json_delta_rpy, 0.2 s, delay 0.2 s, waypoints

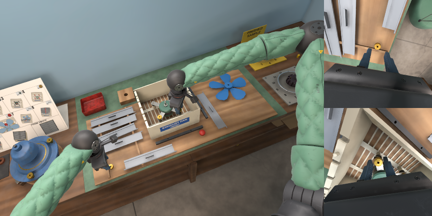R 659 -355 78, 0 0 -100, -31 95 0, 31. L 739 60 82, 0 -1 -100, -87 49 -1, 37. Base. Camera 289 65 879, 45 -38 -81, -75 -65 -11

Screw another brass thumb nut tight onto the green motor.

{"right": {"position": {"x": 0.4, "y": 0.7, "z": 0.3}, "rotation": {"roll": 0.0, "pitch": 0.0, "yaw": 1.7}}, "left": {"position": {"x": 0.0, "y": 0.3, "z": 0.1}, "rotation": {"roll": 0.1, "pitch": 0.2, "yaw": -0.5}}}
